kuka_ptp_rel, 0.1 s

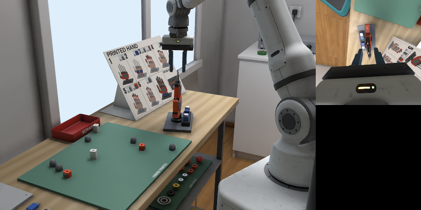R joints 9 28 88 0 64 38, 623 -92 230, 0 0 -100, 73 68 0, 34. Torso joints 475. Base. Camera -359 812 600, 72 -59 -36, -64 -77 0

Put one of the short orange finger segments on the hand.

PTP_REL {A1 -1.76, A2 -1.67, A3 3.57, A4 0.02, A5 -1.92, A6 1.74}
